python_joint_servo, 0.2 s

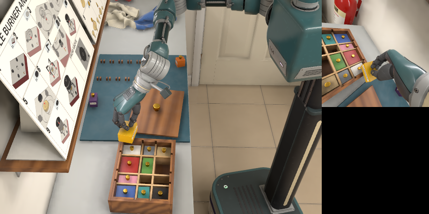R joints 85 26 -100 97 48 -58 66, 596 41 138, 3 1 -100, 95 32 4, 4, tips 15 39 124, 24 55 125, 6 60 125, -9 40 61, -20 38 57. Torso joints 743. Base. Camera 647 893 1043, -13 -70 -70, -98 19 0
arm.servo_j([1.486, 0.458, -1.738, 1.685, 0.839, -1.015, 1.153])
arm.gripper.move(0.004)
arm.move_thumb(0.015, 0.039, 0.124)
arm.move_index(0.024, 0.055, 0.125)
arm.move_middle(0.006, 0.060, 0.125)
arm.move_ring(-0.009, 0.040, 0.061)
arm.move_little(-0.020, 0.038, 0.057)
torso.move(0.743)
base.move(0.000, 0.000, 0.000)

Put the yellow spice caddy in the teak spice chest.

arm.servo_j([1.472, 0.380, -1.723, 1.742, 0.800, -1.091, 1.227])
arm.gripper.move(0.000)
arm.move_thumb(0.016, 0.049, 0.121)
arm.move_index(0.023, 0.052, 0.124)
arm.move_middle(0.006, 0.054, 0.123)
arm.move_little(-0.019, 0.038, 0.057)
